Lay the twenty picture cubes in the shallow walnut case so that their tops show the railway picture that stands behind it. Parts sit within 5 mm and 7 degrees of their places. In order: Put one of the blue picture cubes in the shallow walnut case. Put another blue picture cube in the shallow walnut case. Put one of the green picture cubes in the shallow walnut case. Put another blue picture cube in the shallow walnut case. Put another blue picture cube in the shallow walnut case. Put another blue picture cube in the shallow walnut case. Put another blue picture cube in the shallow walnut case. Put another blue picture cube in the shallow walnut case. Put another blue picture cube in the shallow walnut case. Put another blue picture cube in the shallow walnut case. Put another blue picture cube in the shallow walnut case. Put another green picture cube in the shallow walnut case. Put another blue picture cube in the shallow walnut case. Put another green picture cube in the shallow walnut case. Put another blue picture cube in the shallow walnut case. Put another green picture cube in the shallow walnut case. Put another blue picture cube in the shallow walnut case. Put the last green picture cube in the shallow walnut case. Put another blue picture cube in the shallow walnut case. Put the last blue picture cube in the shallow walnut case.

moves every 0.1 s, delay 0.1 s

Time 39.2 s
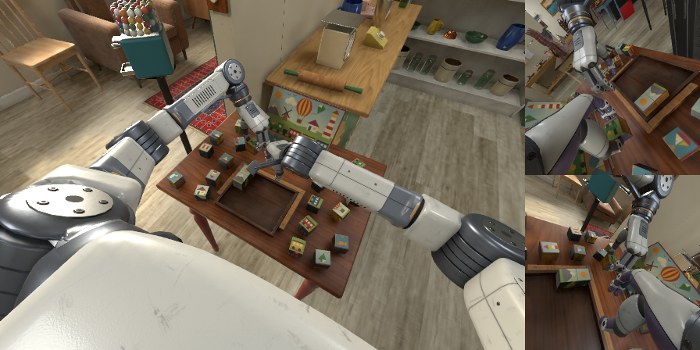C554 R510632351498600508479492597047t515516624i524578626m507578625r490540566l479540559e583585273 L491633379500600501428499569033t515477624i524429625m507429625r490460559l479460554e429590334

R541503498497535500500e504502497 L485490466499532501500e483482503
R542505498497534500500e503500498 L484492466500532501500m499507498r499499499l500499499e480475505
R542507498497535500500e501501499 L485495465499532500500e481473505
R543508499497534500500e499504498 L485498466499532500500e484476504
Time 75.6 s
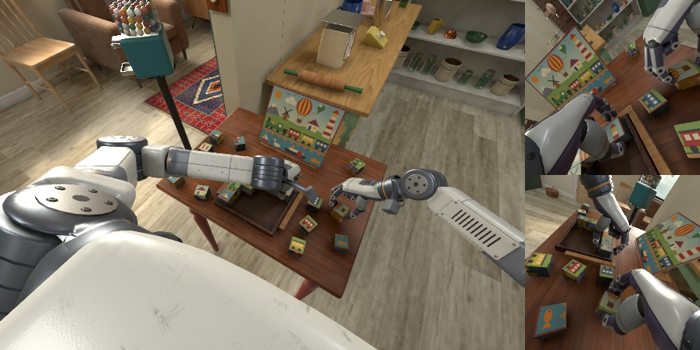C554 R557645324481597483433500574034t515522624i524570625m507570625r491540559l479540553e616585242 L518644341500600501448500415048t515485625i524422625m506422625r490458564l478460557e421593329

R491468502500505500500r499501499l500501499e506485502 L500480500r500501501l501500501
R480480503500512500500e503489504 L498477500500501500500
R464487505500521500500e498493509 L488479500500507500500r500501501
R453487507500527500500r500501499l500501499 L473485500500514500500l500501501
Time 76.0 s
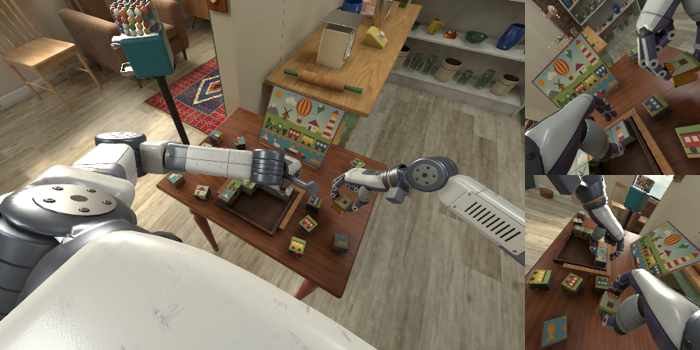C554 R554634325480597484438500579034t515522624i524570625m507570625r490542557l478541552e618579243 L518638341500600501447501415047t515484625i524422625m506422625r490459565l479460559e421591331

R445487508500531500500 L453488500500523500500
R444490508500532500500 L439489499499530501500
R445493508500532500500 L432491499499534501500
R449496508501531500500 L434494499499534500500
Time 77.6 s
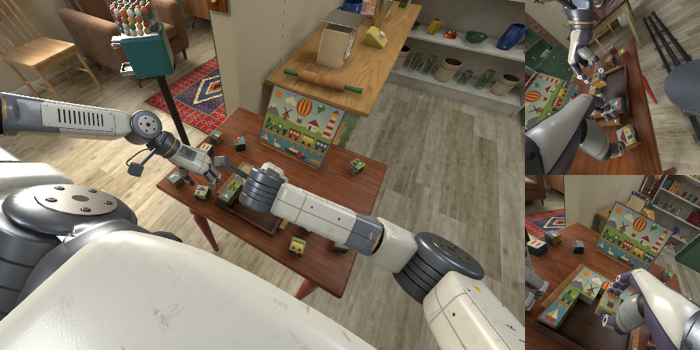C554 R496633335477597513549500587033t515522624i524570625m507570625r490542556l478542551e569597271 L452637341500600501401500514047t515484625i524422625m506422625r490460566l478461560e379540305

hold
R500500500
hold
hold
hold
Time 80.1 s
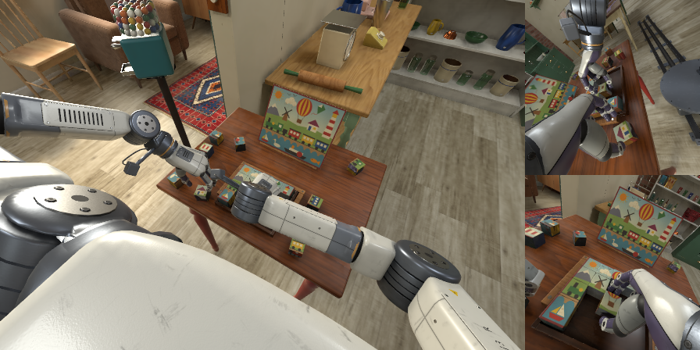C554 R493645336479597515553498585048t515515624i524578626m507578625r490542563l478540557e565602269 L451638341500600500401500517047t515484625i524422625m506422625r490460566l478461560e379541305

R499493495521507487500r500499501l500500502e480524482 L500520499500502500500
R498492495522507487500m500498501r500499501e480520485 L500519499t500495500i500505500m500505500
R502494501515505491500m500496500l501500501e487513489 L500514500
R506498510m500495500r500499501e493509492 L500510500t500495500i500505500m500505500
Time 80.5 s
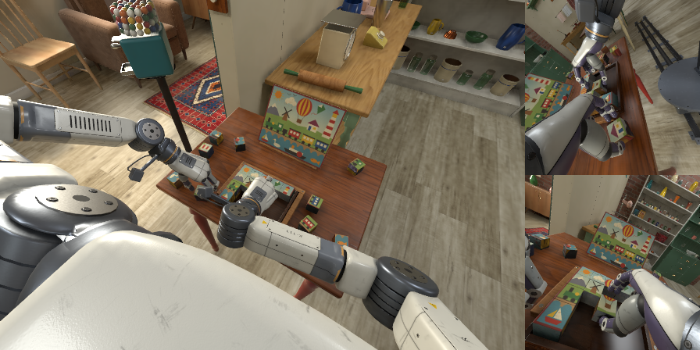C554 R494643336496591540557469576050t515515624i524578626m506582626r490541565l478540559e559609264 L451644341500600500402500519042t515482625i524425625m506425625r490460566l478461560e380544308

R509500515l501499501e499504496 L500506501t500495500i500505500m500505500
R509501515 Lt500499500i500501500m500501500
R507499511 L500501500t501494499i500502500m500502499r500500499l501500499
R505499508 L500500499t501488497i499504499m500504498r500500497l501500497
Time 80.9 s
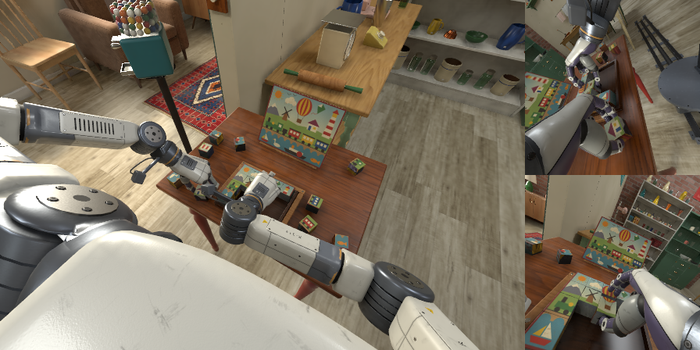C554 R497642341498590543557466575048t515515624i524578626m506578625r490540566l479539560e557611262 L451646341500600500402500519036t515479625i524428626m506428626r490460566l478461560e381546309

R501496503 L500495499t501485497i499507499m500506498
R499491500 L500488500t501487497i499507498r500500497l501500497
R499483498495498503500 L500474501t501486497i500509498m500508498r500500497l501499497
R502480499491497505500e509489509 L502465500
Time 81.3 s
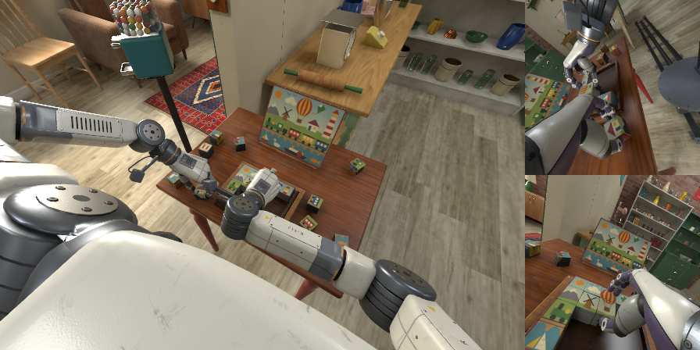C554 R497640342498590543557466575048t515515624i524578626m506578625r490540566l479539560e557610263 L451644341500600500402500519033t515477624i523428625m506428625r490460562l479461556e380545308

R511482503491499505500e514487510 L511468498500502500500i499508499r500500497l500500498
R524488508493502502500e518487509 L523478497500504500500r500499497l500500498
R540492514494504500500e527482510 L539486495500507500500
R553491518493506499500e536473513 L552486494500509500500
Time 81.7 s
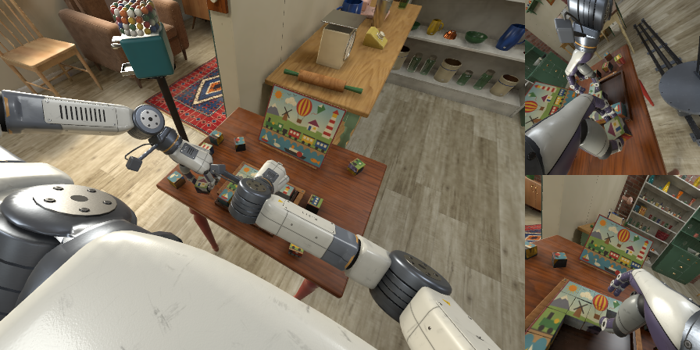C554 R503634343493594533558477578048t515515624i524578626m506578625r490540566l479539560e562606266 L456633340500600500403500522033t515477624i523429626m506429625r490460559l479460553e379541306

R560491521493507498500e540467514 L560487492500510500500r500499498l500499498
R562493521492508499500e538465512 L562490491500510500500
R562495521492508499500e536464509 L562495491500510500500
R563496521492508499500e532466506 L562500492500510500500r500499499l500499499e538541537
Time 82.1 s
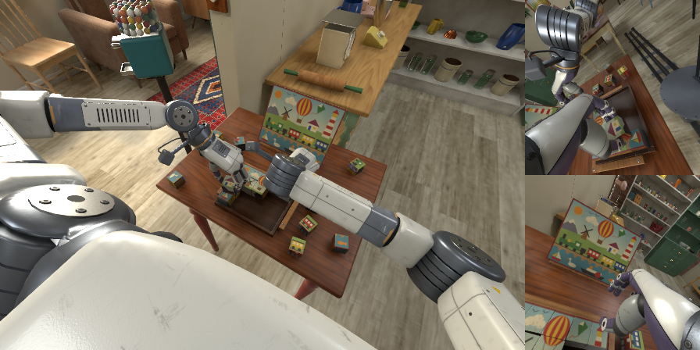C554 R525631350497597524565483574048t515515624i524578626m506578625r490540566l479539560e576595271 L478629337500600500406500535033t515477624i523429626m506429625r490459557l478459551e385553315

R563499521492507499500e526475502 L562505492500511500500e545539537
R562502521492508500500e519484499 L559508492500510500500
R562505521492508500500e514489498 L549509492500509500500
R562506521493508500500e509490500 L537508494500506500500
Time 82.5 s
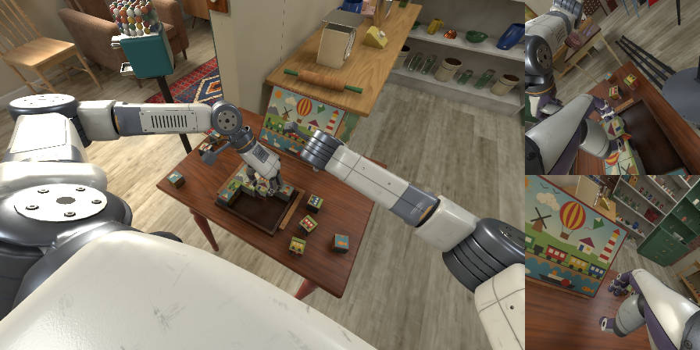C554 R549632358500599514572491568048t515515624i524578626m506578625r490540566l479539560e586585272 L501630334500600500412500547033t515477624i523429626m506429625r490458556l478459551e401568329

R561509520493508500500e505492501 L522506497500504499500
R558510519493508500500e500491504 L511504498
R550510517494507500500 L504502499
R537508513496505500500
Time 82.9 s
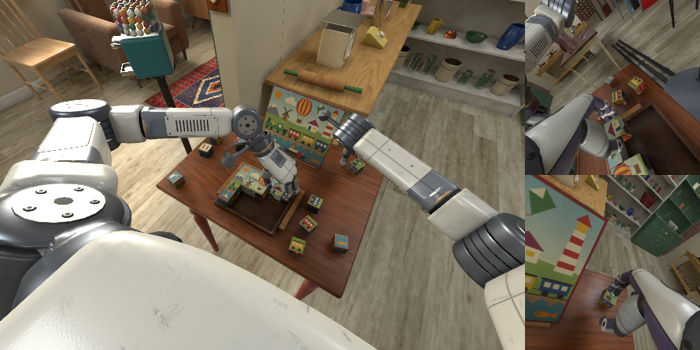C554 R572635365500600503579498561048t515515624i524578626m506578625r490540566l479539560e588582272 L510633332500600500414500552033t515477624i523429626m506429625r490458556l478459551e411574334

R522506508497503500500
R512503504
hold
hold
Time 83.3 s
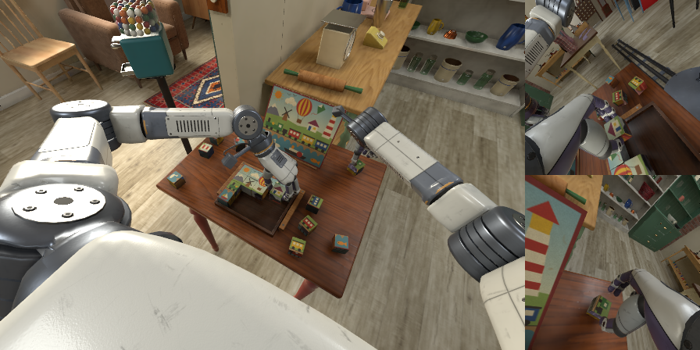C554 R580637368500600500581500558048t515515624i524578626m506578625r490540566l479539560e586580274 L510633332500600500414500551033t515477624i523429626m506429625r490458556l478459551e411575334

R500500500
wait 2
L500509500500501501500
L500517500500502501500
L500521501
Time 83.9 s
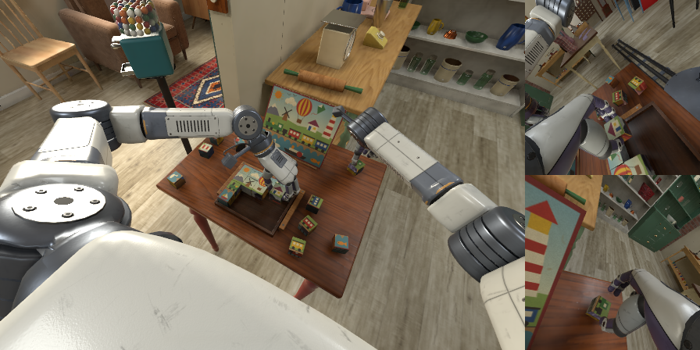C554 R581637368500600500581500558048t515515624i524578626m506578625r490540566l479539560e587580274 L510634332500600500414500552033t515477624i523429626m506429625r490458556l478459551e412575334

R500502500 L501519503
R500508500 L501518503
R500515500500501500500 L502517502
R500520500 L502513502
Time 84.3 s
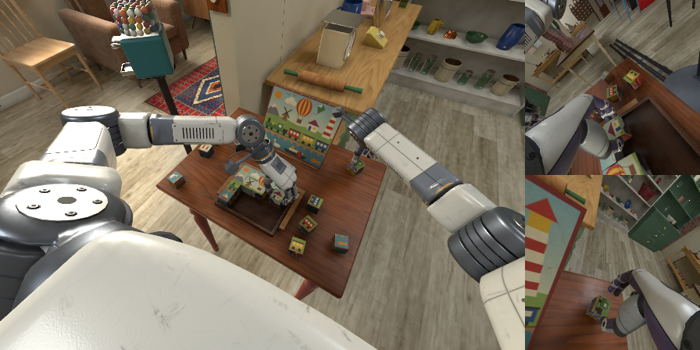C554 R581638368500600500581500558048t515515624i524578626m506578625r490540566l479539560e586580274 L510641333499600500415500553033t515477624i523429626m506429625r490458556l478459551e413578334

R500520500t500506500i500494500m500495500 L501509502t500489498i500506499m500505499r500499500
R500516500t500510500 L500505502t500496500i500502500m500502500
R500509500t500505500i500494500m500495500 Lt500501500i500499500m500499500r500501500
R499505500t500504500i500495500m500495500 L500501500t500503500i500497500m500497500r500501500
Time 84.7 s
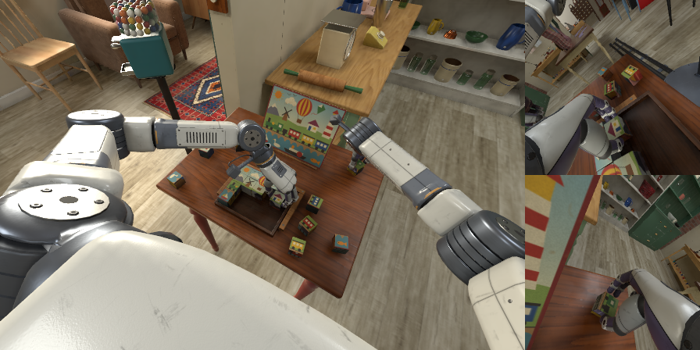C554 R581645368500600500582500557039t515520625i524574626m506574625r490540566l479539560e584583274 L511645334499600500415500553034t515478625i524429626m506429625r490457556l478459551e414580333

Rt500502499i500497499m500498499 L501501500501501501500t500505500i500495500m500495500
R500502500t501509498i499496499m500497499r500500498l500500498 L502499499505501508500t500506500i500494500m500494500r500501504l501502502
R500500500t501515496i499494498m500496498r500500497 L504496498510500517500t500504500m500496500l501502505
R501495500m500495499r500500497l501500497 L505494497514500522500i500498500r500501507l500501504
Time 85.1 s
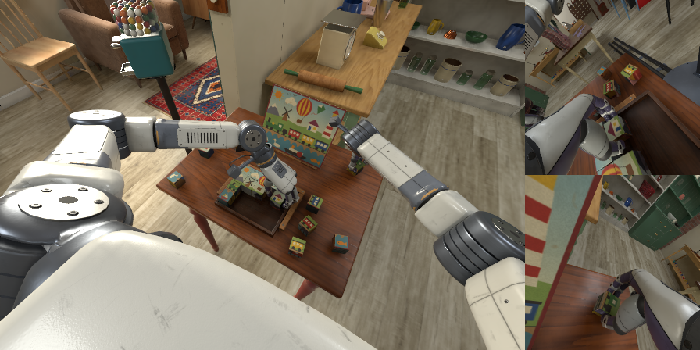C554 R581647368500600500582500557035t515522624i524571625m506572625r490540566l479539559e583584274 L511645334496600502416496554044t515483625i524424626m506424625r490459557l478459551e416580334

R501488500t501514497i499492498m500494498r500500497 L504494499515500522500l500501503
R501474500r500500497l501501497 L497496503510500515500r500500504l500500503
R498465499500499500500i499492499m499493498r500500497e514484500 L490498506i500501500l500500503
R490469496500494500500r500500497l500500498 L485499509r500500502l500499503
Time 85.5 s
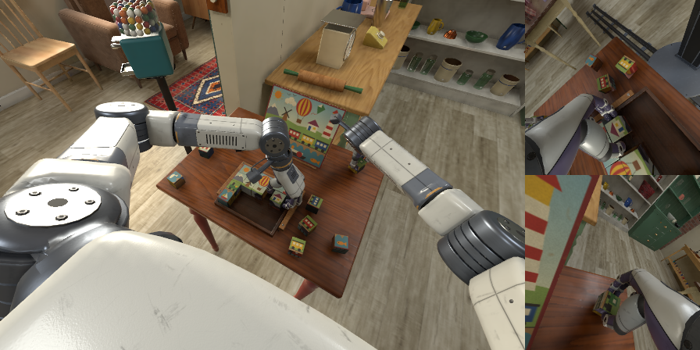C554 R580643368500600500582500557034t515523624i524571625m507572625r490540562l479539556e584582274 L510643334471594518421466550048t515485625i524422626m507422625r491460564l479461556e426579339

R478481492500487500500r500500497l500500498 L485499509l500500502
R465490487500478500500 L489500507
R455491483500472500500 L493500504
R449491481500468501500r500501499l500501498 L498496501
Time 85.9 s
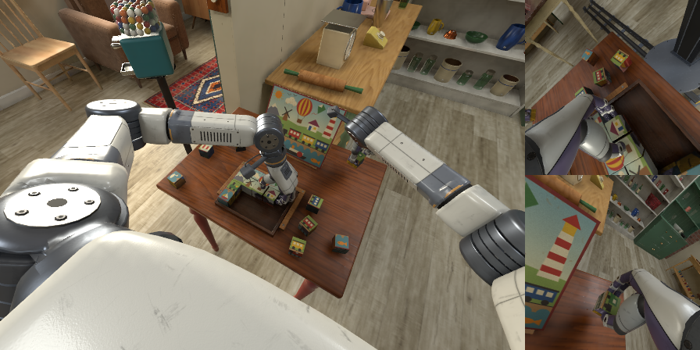C554 R574633365500600500572499569034t515523624i524571626m506572625r491540558l479540553e591579272 L506643337470593519421464550048t515485625i524422626m507422625r491460566l478461559e423577338

R447490480500467501500e513498492 L501491499
R447492480499466500500 L502483499497500495500
R447493481499467500500r499501499l500501499 L500480501495500491500
R447495481500467500500 L491482508494499491500
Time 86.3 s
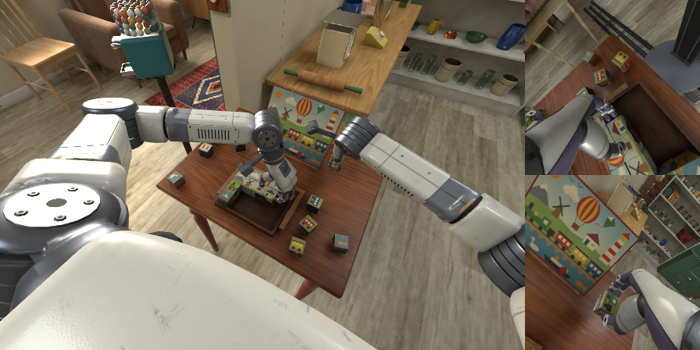C554 R554630358500600500537499593033t515523624i524571626m506572625r491541557l479541551e596580268 L505640337471594518421466550048t515485625i524422626m507422625r491460566l478461559e421576338

R446496481500467501500 L480488516496499494500
R447498480500467501500r500502499e498497503 L466490529497498495500
R447500481499467501500 L456490537497497495500
R447500481500467500500 L449490543497496495500
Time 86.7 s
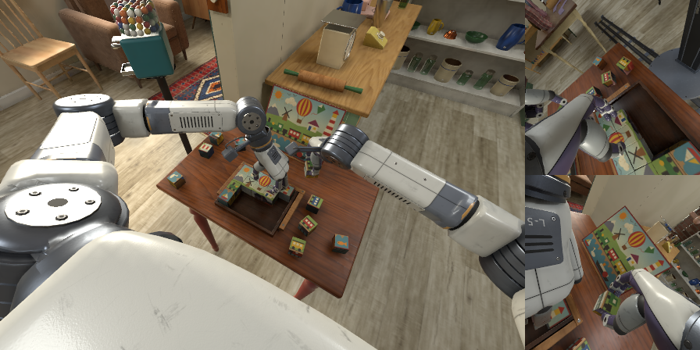C554 R534629351500600500495500600033t515523624i524571626m506572625r490542556l478542551e596580268 L499634342480597512417477551048t515485625i524422626m507422625r491460566l478461559e412572335

R446502480500467500500 L447493543497497495500
R447503480500467500500 L447496544497497494500
R447505481500467501500 L448500544497497494500
R448507481500467501500 L448502545497496495500
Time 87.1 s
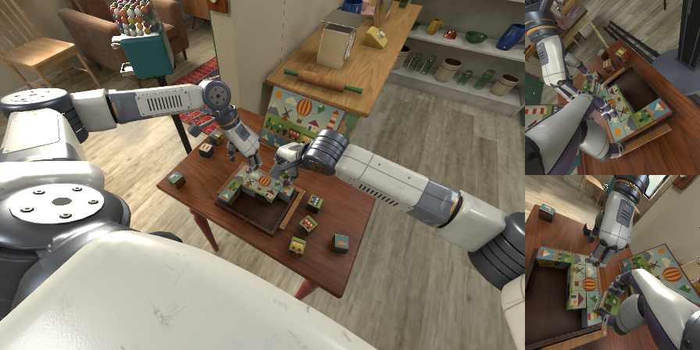C554 R514629343501600500453500588033t515523624i524571626m506572625r490543556l478542551e592579272 L480632359487599507414485548048t515485625i524422626m507422625r491460566l478461559e400565328

R449507481500468501500 L448506543497497495500e494494496
R457507484500473500500 L448509543497497495500
R467505488500479500500 L449511542498497495500
R480504493500487500500 L459511534498497496500
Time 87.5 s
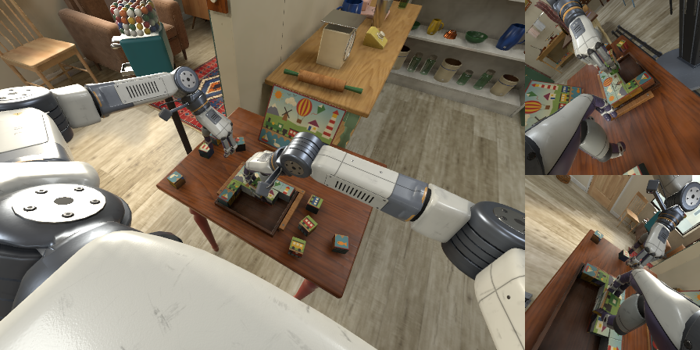C554 R494632336500600501421500562033t515523624i524571626m506572625r490543556l478542551e583579276 L461633375495600503411494545048t515485625i524422626m507422625r491460566l478461559e396563326

R490502497e493498504 L470510525499498497500
R496501498500498501500 L482506515499499498500
L490504508
L496502503
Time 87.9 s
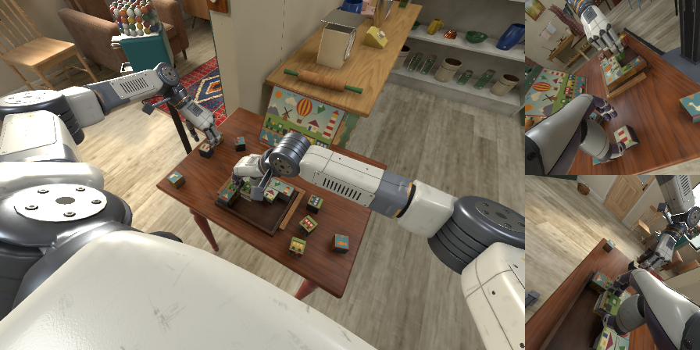C554 R489633334500600501415500552033t515523624i524571626m506572625r490543556l478542551e579579278 L448637386500600500409500542048t515485625i524422626m507422625r491460566l478461559e399566328

L499501501
hold
hold
hold
R501509501499500499500
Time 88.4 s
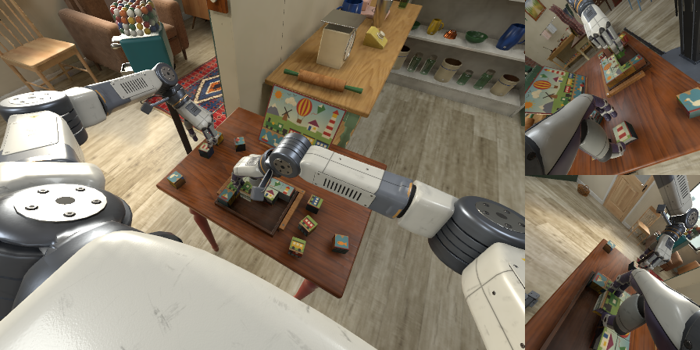C554 R489633334499600501415499552033t515523624i524571626m506572625r490543556l478542551e579579278 L447637387500600500409500542048t515485625i524422626m507422625r491460566l478461559e400566328

R501517501
R501521502e495516495
R502519502e495521492
R502518503e495519493
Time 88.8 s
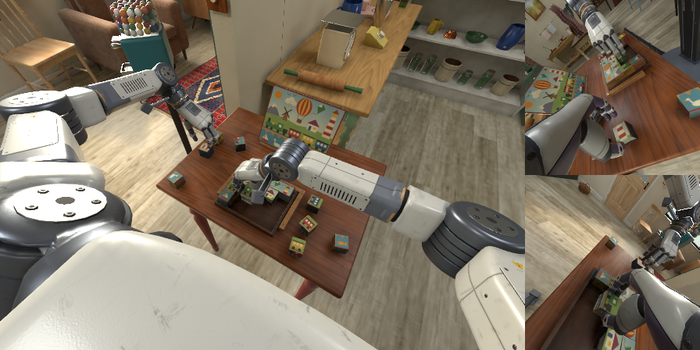C554 R489638335500600500414500552033t515523624i524571626m506572625r490543556l478542551e578582277 L447637387500600500409500542048t515485625i524422626m507422625r491460566l478461559e400566328

R502517502
R502513503
R501509502t500510498i499494499m500495499 L500501501
R501505501t500503500i500498500m500498500 L500508501
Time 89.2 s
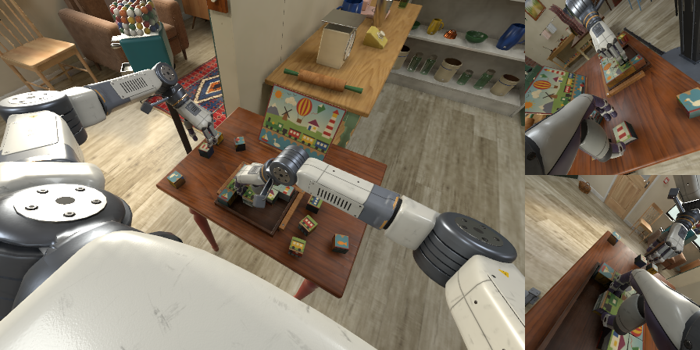C554 R490644336500600500414500552034t515523624i524571626m506572625r490543556l478542551e576587275 L447637387500600500409500542048t515485625i524422626m507422625r491460566l478461559e400566328

Rt500499500i500501500m500501500 L501515502
Rt500497500i500503500m500503500 L500520501
R500501500501500501500t500496500i500505500m500505500 L500520501t500494500i500506500m500505500
R501498499505500509500t500495500i500506500m500506500r500498504l500499504 L500516500
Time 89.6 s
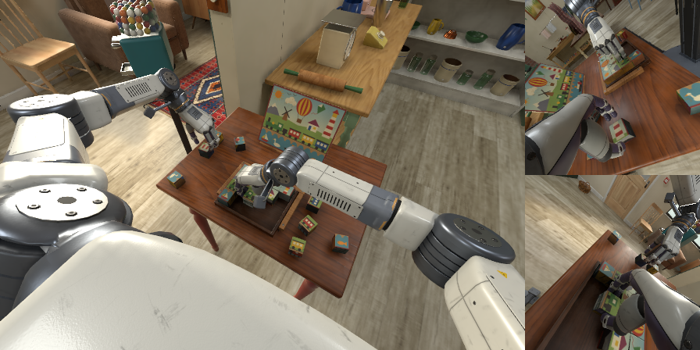C554 R490645336500600500415500552039t515520624i524574626m506574625r490543556l478542551e576588275 L447642387500600500409500542047t515485625i524423626m507422625r491460566l478461559e401569329

R503496498510500517500i500504500m500504500r500499504l500499503 L500510500i500506500m500505500
R505494497514500523500i500501500r500498507l501498505 Lt500495500i500505500m500505500
R503494498514500523500l500499503 L501502500t500499500i500502500m500501500
R496497502509500515500r500500503l500500503 L500501500t501494499i499504499m500502499r500500499
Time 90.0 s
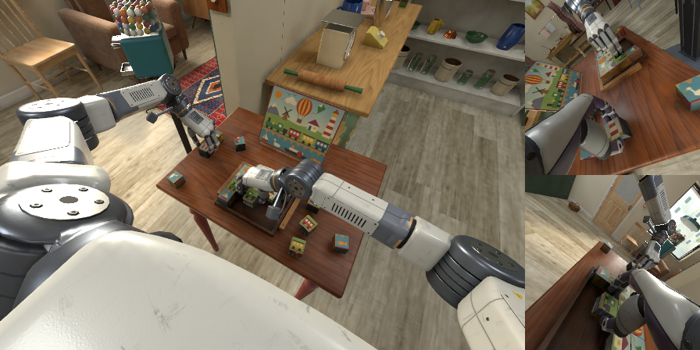C554 R490643335479597513417475550047t515516624i524578626m506578625r490541562l479540555e583594268 L447646387500600500409500542036t515479625i524429626m506428626r491460566l478461559e403571329

R489499507504500507500r500500502l500500503 L500500500t501488497i499506498m500504498r500500497l501500497
R484500510r500500502l501500502 L499496500t501485496i499507498m500506498
R486501509 L499488500r499500497
R489500507r500500501l500500501 L500474500t501485497i499509498m499507498r499500497l501499498
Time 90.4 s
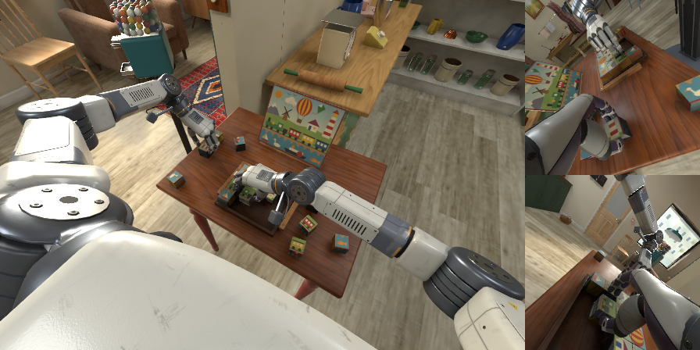C554 R486643338469593518420464548047t515516624i524578626m506578625r490541565l479539558e583598264 L447645387500600500409500542033t515478624i524430625m507429625r491460563l479461557e403571329

R493499504 L502464499500499500500l501499498e489481495
R497495501 L509468492500494500500r500500497l500500498
R500490499500500499500 L518481483500488500500l500500498
R502484499497500495500 L531489470500480500500r500499497l500500498
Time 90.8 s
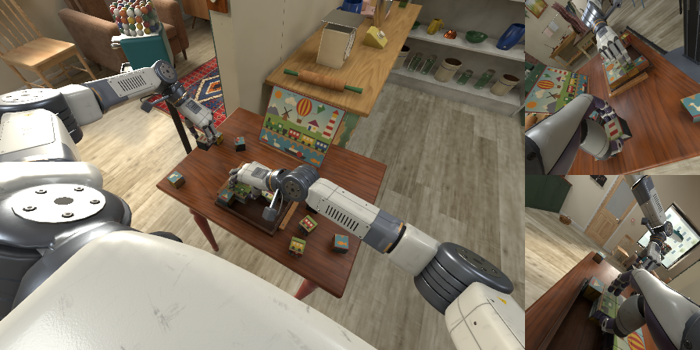C554 R484642339469593518420464548047t515516624i524578626m506578625r490541566l478539559e579598267 L449634385500600500407499538033t515478624i523430625m506429625r490460560l479460554e399565328

R503480499494501490500 L540488462500474500500
R511480494494502490500 L546488455500470499500r500499498l500499498
R521484488496505493500e520485500 L546490455500469499500
R534488482497507495500 L543493457500471499500
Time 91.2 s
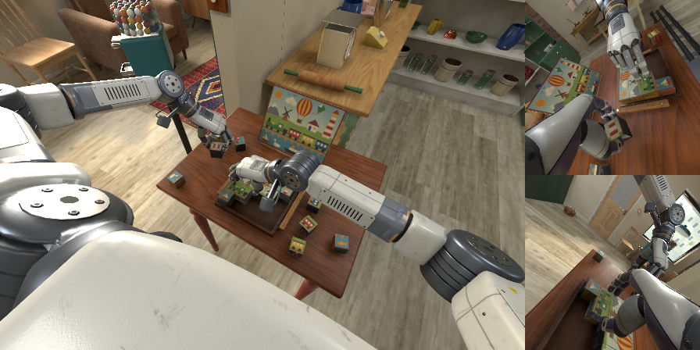C554 R487635338480597513418476552047t515516624i524578626m506578625r490541566l478539559e581593270 L464630371499600500400499505033t515478624i523430625m506429625r490459557l478459552e390557320

R541489479496508495500 L540495462500474499500r500499499l500499499
R544492477495508494500 L536497465500476499500
R544496476495509494500 L536498466500477499500
R543499476495509494500 L535499467500477500500
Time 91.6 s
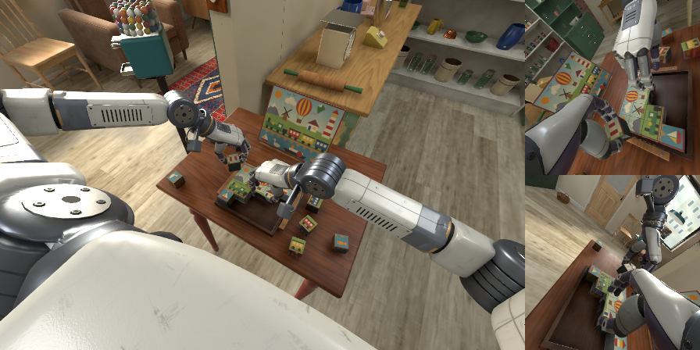C554 R502631330487599510423484561047t515516624i524578626m506578625r490541566l478539559e593589265 L478629357499600500404499471033t515478624i523430625m506429625r490458556l478458551e386554316

R545503475495509495500 L537501466500477500500
R550508474494510494500 L540503463500474500500
R550512474494510494500 L543505460500471499500
R542513478495508495500e525495473 L546506458501469499500
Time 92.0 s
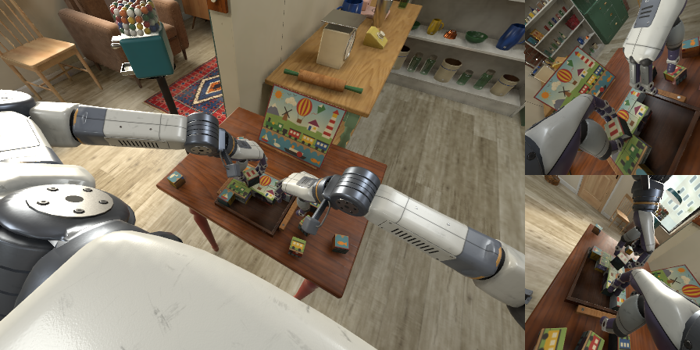C554 R520633320496600504430494572047t515516624i524578626m506578625r490541566l478539559e605588254 L492629343499600499418499443033t515478624i523430625m506429625r490458556l478458551e390560321

R531511484496506497500 L544507460501470499500
R518508491497504498500 L536507467501475500500
R509505495 L525506477500482501500
L514505486500490501500
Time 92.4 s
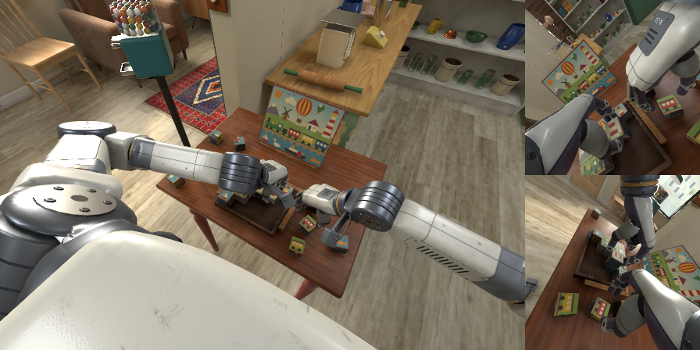C554 R531636314499600500436499577047t515516624i524578626m506578625r490541566l478539559e612587245 L506631330501600500440500420033t515478624i523430625m506429625r490458556l478458551e409583329

L507503493500495500500
hold
hold
L500500500500500501500
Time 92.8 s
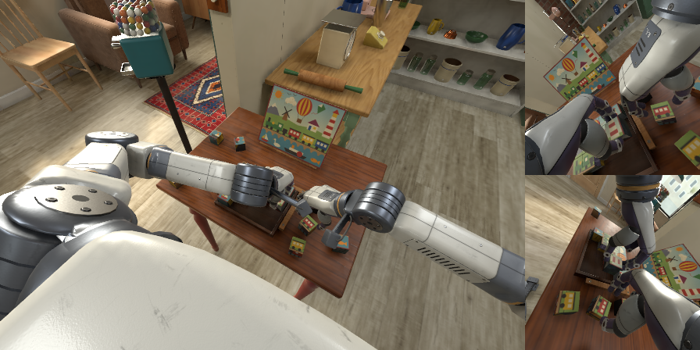C554 R531637313500600500436500577047t515516624i524578626m506578625r490541566l478539559e613587245 L511632326500600500449500414033t515478624i523430625m506429625r490458556l478458551e417590329

hold
hold
L500509500500499500500
L500517501500497500500
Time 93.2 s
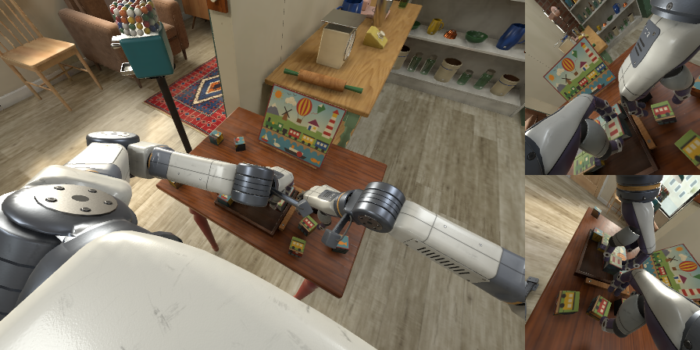C554 R531637313500600500436500577047t515516624i524578626m506578625r490541566l478539559e613587245 L510632326500600500449500414033t515478624i523430625m506429625r490458556l478458551e418590330

L498521502
L496519503
L496518503
L497518501
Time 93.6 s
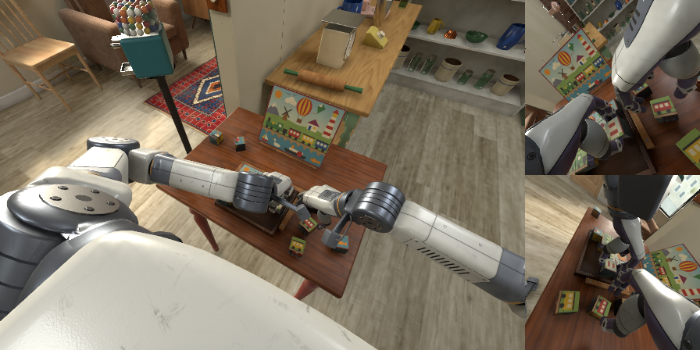C554 R531637313500600500436500577047t515516624i524578626m506578625r490541566l478539559e613587245 L510640327499600500451500413033t515478624i523430625m506429625r490458556l478458551e417593328

L499514500
L499509500t501489498i500507499m500504499r500499500
Lt500496500i500502500m500502500
L499502500t500501500i500499500m500499500r500501500
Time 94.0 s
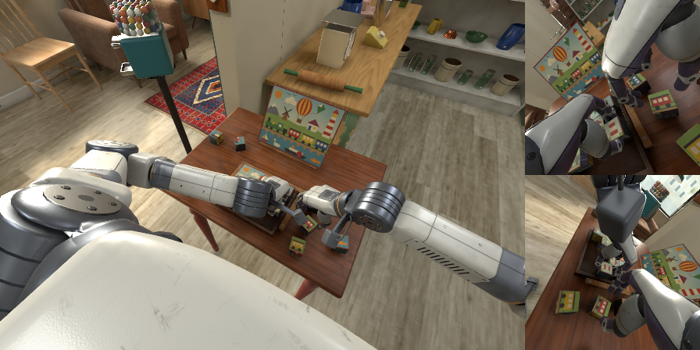C554 R531637313500600500436500577047t515516624i524578626m506578625r490541566l478539559e613587245 L509645327500600500451500413034t514478624i524430626m506429625r490457556l478458551e416594326

Lt500503500i499497500m500497500r500501500
Lt500505500i500495500m500495500
Lt500505500i500493500m500494500r500501504l500502504
Li500495500l500501503
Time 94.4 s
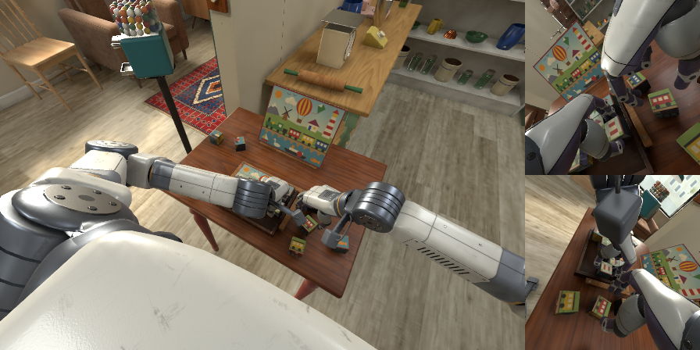C554 R531637313500600500436500577047t515516624i524578626m506578625r490541566l478539559e613587245 L509645327500600500451500413042t514482624i523426626m506426625r490458556l478458551e416594326

Lt501501500i500498500m500495501r500501507l501502506
L501500501m500495501l501500503
Lm500495501r500500504l500500503
L501500501501500499500m500494500l500500502
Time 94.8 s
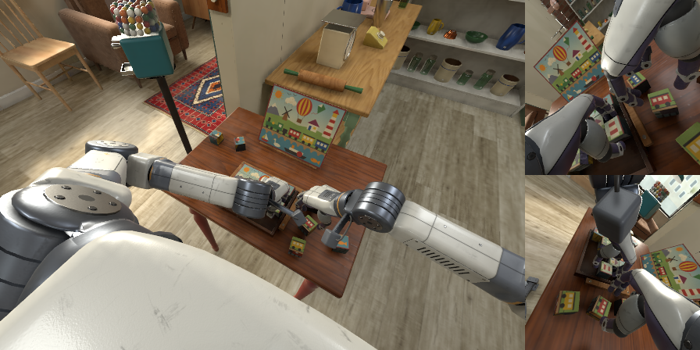C554 R531637314500600500436500577047t515516624i524578626m506578625r490541566l478539559e613587245 L509645327500600500451500413046t515484624i524422626m506424625r490460564l479460557e416594326

L500499500509500495500m501494500r500500502
L498497498517500490500
L497496496522500487500m501495501l500500501
L497495496522500487500m500502500
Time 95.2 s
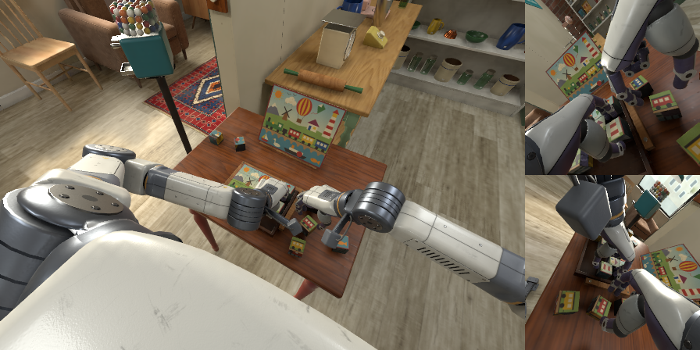C554 R531637313500600500436500577047t515516624i524578626m506578625r490541566l478539559e613587245 L509644327508599514452516414049t515484624i524422626m507418625r490460566l478460558e414595324

L501496502516500491500m499504500
L506498510e501500500
L509500515m500502500
R501502500 L509500515l501501501
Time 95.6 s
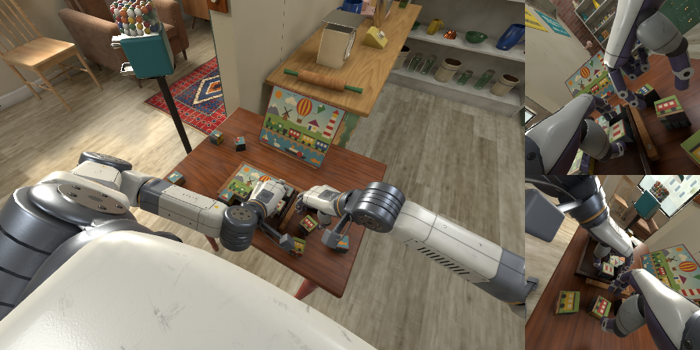C554 R531637313500600500436500577047t515516624i524578626m506578625r490541566l478539559e613587245 L510643329518593532454536419048t515484624i524422626m506421625r490460566l478460559e411598320

R500508500 L506501511
R499515500 L504499508
R499520500 L502496503
R499520500t500505500i500494499m500494500 L500490500499500500500
